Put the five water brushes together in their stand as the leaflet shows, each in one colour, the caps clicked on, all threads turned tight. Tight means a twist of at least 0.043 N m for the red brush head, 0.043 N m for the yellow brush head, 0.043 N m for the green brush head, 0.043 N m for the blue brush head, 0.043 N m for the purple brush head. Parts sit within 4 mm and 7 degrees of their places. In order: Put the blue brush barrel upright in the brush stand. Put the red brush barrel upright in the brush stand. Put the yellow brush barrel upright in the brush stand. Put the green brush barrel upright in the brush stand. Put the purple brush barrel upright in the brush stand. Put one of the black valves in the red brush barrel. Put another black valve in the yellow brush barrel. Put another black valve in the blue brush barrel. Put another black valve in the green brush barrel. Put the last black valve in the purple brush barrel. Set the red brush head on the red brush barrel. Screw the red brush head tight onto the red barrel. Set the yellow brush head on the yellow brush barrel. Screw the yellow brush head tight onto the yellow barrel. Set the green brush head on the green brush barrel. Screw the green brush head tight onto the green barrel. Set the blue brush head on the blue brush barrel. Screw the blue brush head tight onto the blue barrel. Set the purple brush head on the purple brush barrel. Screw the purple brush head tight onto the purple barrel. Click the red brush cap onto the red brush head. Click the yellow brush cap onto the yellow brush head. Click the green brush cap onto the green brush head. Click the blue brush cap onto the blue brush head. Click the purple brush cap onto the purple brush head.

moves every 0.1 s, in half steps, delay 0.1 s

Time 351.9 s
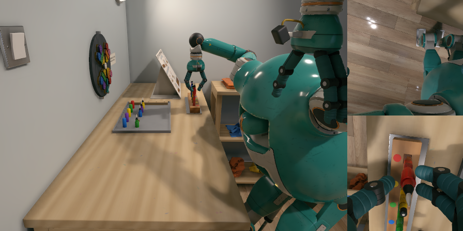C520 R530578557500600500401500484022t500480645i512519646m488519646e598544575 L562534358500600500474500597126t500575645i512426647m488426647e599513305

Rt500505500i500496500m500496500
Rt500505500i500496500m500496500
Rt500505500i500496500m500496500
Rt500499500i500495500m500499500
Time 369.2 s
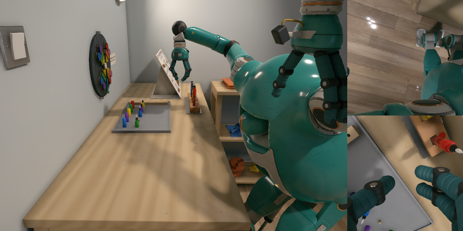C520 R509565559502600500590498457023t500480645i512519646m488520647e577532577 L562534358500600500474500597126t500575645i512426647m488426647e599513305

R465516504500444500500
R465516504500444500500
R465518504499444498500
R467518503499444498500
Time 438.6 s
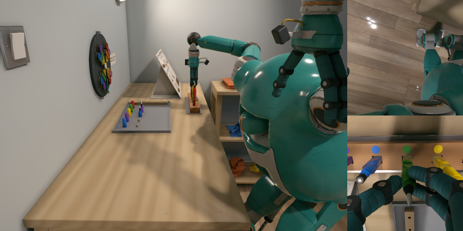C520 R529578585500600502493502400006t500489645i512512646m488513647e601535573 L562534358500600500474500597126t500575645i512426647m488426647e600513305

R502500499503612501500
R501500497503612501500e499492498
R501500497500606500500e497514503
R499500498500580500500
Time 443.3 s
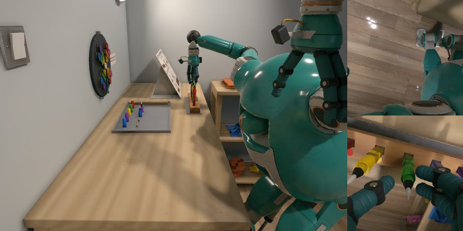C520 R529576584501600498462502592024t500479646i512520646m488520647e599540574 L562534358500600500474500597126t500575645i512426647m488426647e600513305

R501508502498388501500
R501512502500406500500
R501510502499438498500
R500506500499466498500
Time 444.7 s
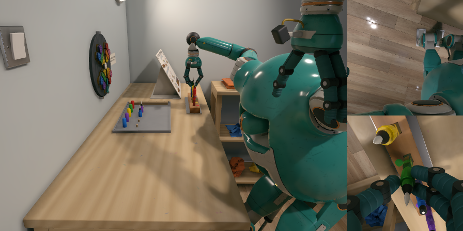C520 R529578584503600500406503535010t500487646i512514647m488513647e598542574 L562534358500600500474500597126t500575645i512426647m488426647e599513305

Rt500505498i500497498m500496498
Rt500511495i500493497m500491496
Rt500514494i500493496m500490496
hold
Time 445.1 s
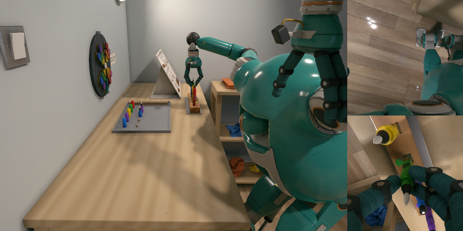C520 R529578584503600500406503535008t500488646i512512647m488512647e598542574 L562534358500600500474500597126t500575645i512426647m488426647e599513305

R500500500500510500500i500492497
R500500500500530500500m500490496
R499500498501558502500
R499500498501586502500
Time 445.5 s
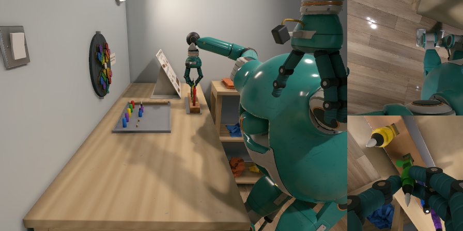C520 R529578584503600499413503549007t500488645i512512646m488512647e598541574 L562534358500600500474500597126t500575645i512426647m488426647e599513305

R499500498500604500500e505480496
R499500498500610500500t500512495i500491497m500489496
R497500499502612499500t500514494i500490496m500488495
R498500501502612499500t500515493i500489495m500487494
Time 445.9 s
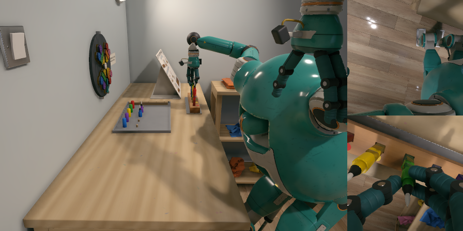C520 R529578584501600497470503595007t500488645i512512646m488512647e600538574 L562534358500600500474500597126t500575645i512426647m488426647e599513305

R498500501501612502500t500516493i500488495m500486494
R500500500501612502500
R500500500500612500500
R499500503502610499500e500498500
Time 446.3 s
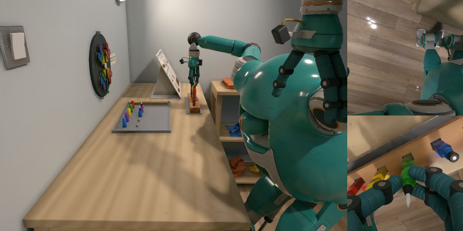C520 R529578584499600497551503586006t500489645i512512646m488512647e601535573 L562534358500600500474500597126t500575645i512426647m488426647e599513305

R499500503502610499500e503510501
R499502503501612502500
R501500502502612499500
R501500502502612499500e503508501
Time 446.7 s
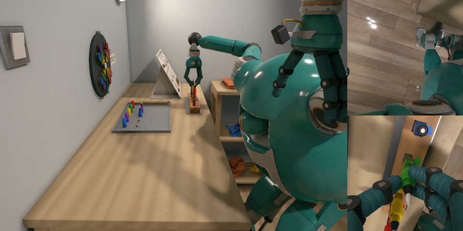C520 R528578584497600499598503521006t500489645i512512646m488512647e602535572 L562534358500600500475500597126t500575645i512426647m488426647e599513305

R501500502500612500500
R501502502500612500500
R501500502502612499500e501488497
R503500501502612499500e499514503
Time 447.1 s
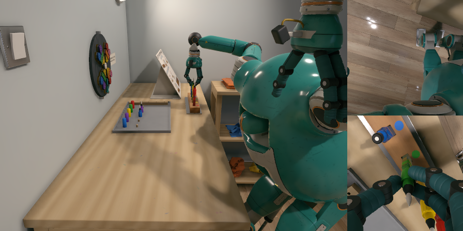C520 R529579585498600501582503442006t500489645i512512646m488512647e602534572 L562534358500600500474500597126t500575645i512426647m488426647e600513305

R503500501500612500500
R503500501501612502500
R502500499502612499500
R502500499502610499500e494504502
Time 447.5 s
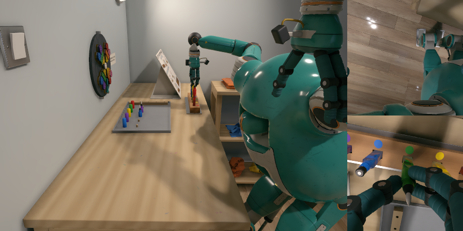C520 R529578585499600503513503401006t500489645i512512646m488512647e602535572 L562534358500600500475500597126t500575645i512426647m488426647e600513305

R502500499500610500500e493516505
R502500499501612502500
R502500499500612500500
R501500497500612500500
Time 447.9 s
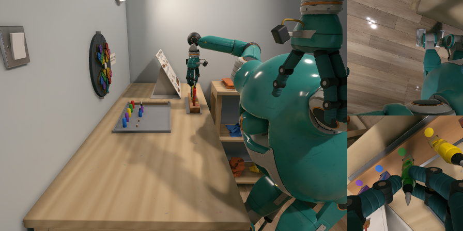C520 R530579585501600502436503423006t500489645i512512646m488512647e601535573 L562534358500600500474500597126t500575645i512426647m488426647e599513305

R499500498502594499500
R500500500502562499500
R500500500500534500500
Rt500511495i500492497m500490496
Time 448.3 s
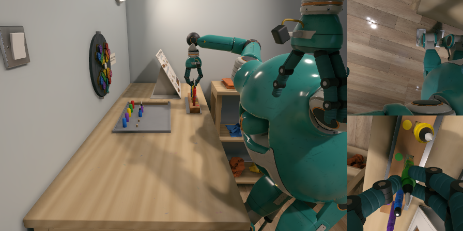C520 R530579585503600501404503472006t500489645i512512646m488512647e601531572 L562534358500600500475500597126t500575645i512426647m488426647e599513305

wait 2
Rt500506498i500496498m500495498
Rt500501500i500499500m500499500
Rt500499500i500501500m500501500
Rt500498500i500502500m500502500
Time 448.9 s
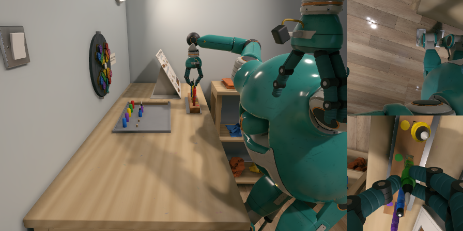C520 R530579585503600501403503475008t500488646i512513647m488513647e601531572 L562534358500600500474500597126t500575645i512426647m488426647e599513305

Rt500497499i500504499m500504499
Rt500493500i500507500m500507500
Rm500506500
Rt500496500i500503500m500503500
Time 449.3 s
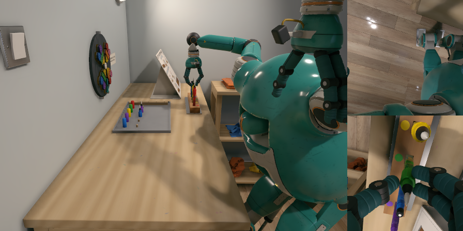C520 R530579585503600501403503475016t500483645i512517646m488517647e601531572 L562534358500600500474500597126t500575645i512426647m488426647e599513305

hold
hold
R500498500500490500500
R500496500500470500500
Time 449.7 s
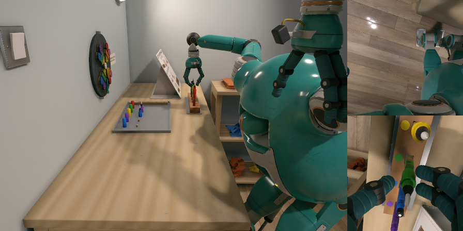C520 R530579585503600501403503474023t500480645i512520646m488519647e601531572 L562534358500600500474500597126t500575645i512426647m488426647e599513305

R500492500500442500500
R499490503498414501500
R499490503498396501500
R498494501500390500500
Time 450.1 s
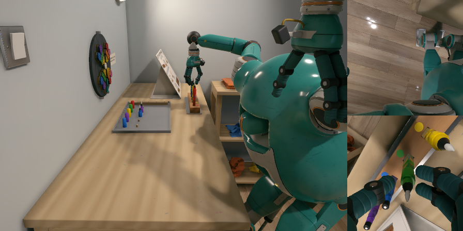C520 R530577585502600502428502431023t500480645i512520646m488519647e601532572 L562534358500600500474500597126t500575645i512426647m488426647e599513305

R498498501500388500500
R498500501499388498500
R496500501499388498500
R496500499499388498500
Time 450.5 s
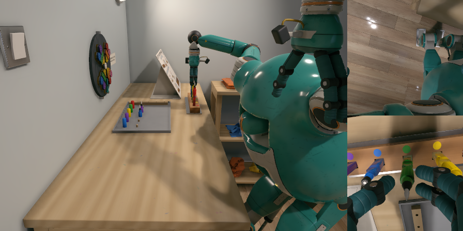C520 R529576585500600503502503400023t500480645i512520646m488519647e601536573 L562534358500600500474500597126t500575645i512426647m488426647e599513305

R497500499498388501500
R499500498498388501500
R499500498500390500500
R499500498500388500500e496506501
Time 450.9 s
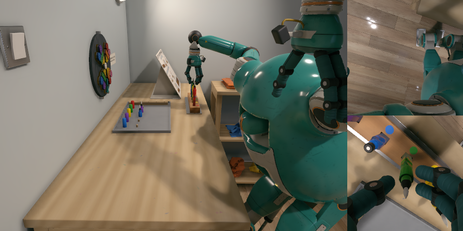C520 R529576585497600501575503434023t500480645i512520646m488519647e601540574 L562534358500600500474500597126t500575645i512426647m488426647e599513305

R499502498499388498500e504492499
R499502498499388498500
R499500498500390500500
R499500498498388501500
